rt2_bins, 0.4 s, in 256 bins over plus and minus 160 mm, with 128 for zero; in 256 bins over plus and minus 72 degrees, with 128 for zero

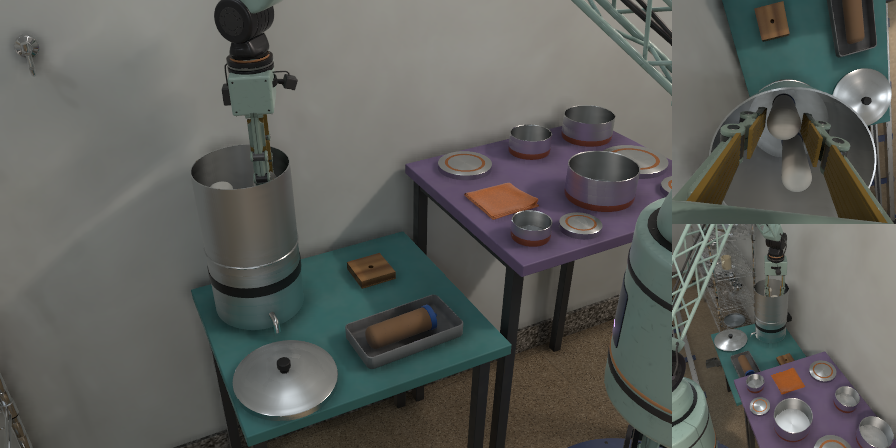R 871 13 322, 0 0 -100, -49 87 0, 56. Base. Camera 111 1046 983, 42 -74 -53, -88 -47 -6

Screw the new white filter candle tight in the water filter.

0 128 128 145 128 128 190 173 128 128 128
